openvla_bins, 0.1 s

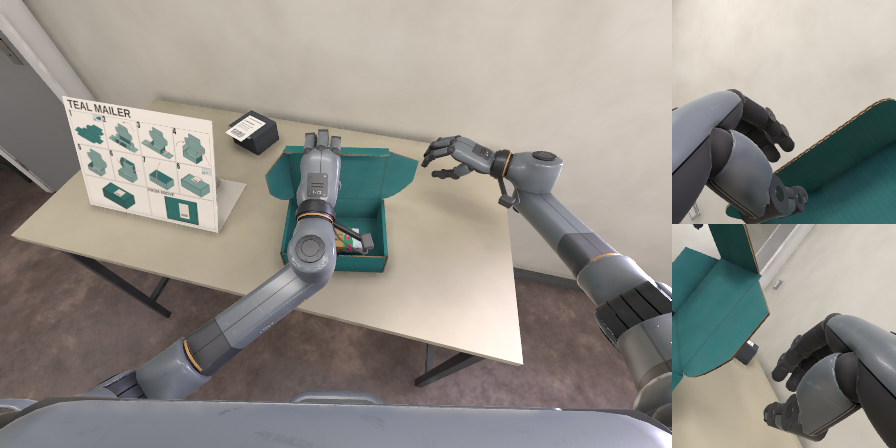R 243 -143 732, -54 15 83, -65 -70 -30, 22, tips 16 27 124, 25 66 125, 6 66 124, -14 66 121. L -12 -132 577, 3 -47 88, -2 88 47, 36, tips 17 -20 123, 26 -73 125, 6 -73 124, -15 -73 121. Base. Head 1 55. Camera 1490, 0 -57 -82

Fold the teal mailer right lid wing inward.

128 128 128 128 128 128 60 128 128 128 128 128 128 128 128 128 128 128 128 129 123 138 128 128 128 97 128 128 128 128 128 128 128 128 128 128 128 128 128 128 128 128 128
